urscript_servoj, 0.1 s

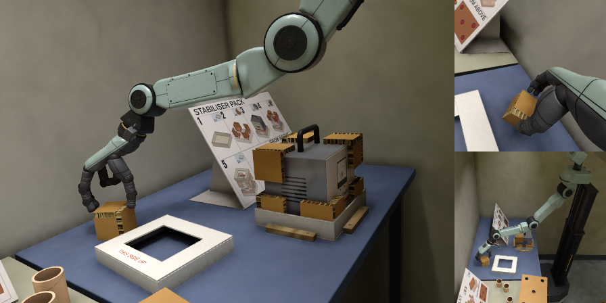R joints -9 35 48 10 -47 -18, 775 159 82, 0 0 -100, 93 38 0, 78, tips 20 8 149, 31 104 150, 8 106 150, -13 49 79. Torso joints 809. Base. Camera 103 680 354, 52 -82 -22, -85 -52 -10
servoj([-0.1609, 0.6027, 0.8457, 0.1804, -0.8205, -0.3065])
rq_move(82)
set_thumb([0.020, 0.008, 0.149])
set_index([0.031, 0.104, 0.150])
set_middle([0.008, 0.106, 0.150])
set_ring([-0.013, 0.049, 0.079])
set_torso([0.809])
set_base([0.000, 0.000, 0.0000])

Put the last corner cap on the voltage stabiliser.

servoj([-0.1617, 0.6067, 0.8169, 0.1840, -0.7928, -0.3128])
rq_move(90)
set_thumb([0.019, 0.009, 0.149])
set_index([0.031, 0.103, 0.150])
set_middle([0.008, 0.103, 0.150])
set_ring([-0.013, 0.048, 0.079])
set_base([0.000, 0.000, 0.0002])
